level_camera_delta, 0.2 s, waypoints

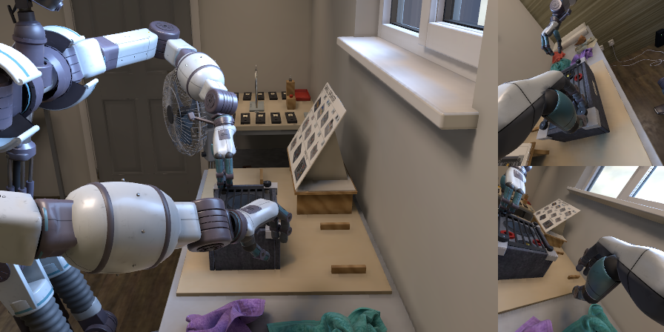R 36 553 925, 32 88 34, 60 -47 65, 36, tips 21 29 153, 34 86 155, 9 86 154. L -94 581 1360, 1 100 -3, -20 3 98, 14, tips 21 -41 152, 34 -77 155, 8 -74 154. Base. Camera 1588, -1 37 93, 100 3 0

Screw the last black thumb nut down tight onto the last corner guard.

R500500501499500501501t500499500i500501500m500501501 L499500501500527500486t501488496i498511497m500506497 B500500500
